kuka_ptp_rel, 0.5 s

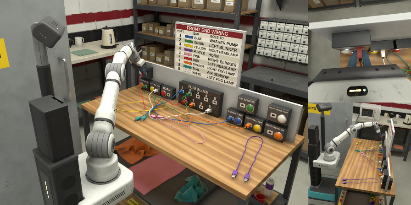R joints -39 50 40 -22 64 44, 731 439 144, 56 1 -83, 1 -100 -1, 17. Torso joints 362. Base. Camera -522 -926 748, 64 65 -41, 71 -70 0

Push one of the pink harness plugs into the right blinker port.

PTP_REL {A1 -0.15, A2 -1.04, A3 1.18, A4 -0.05, A5 -0.12, A6 0.06}
GRIP(28.7)
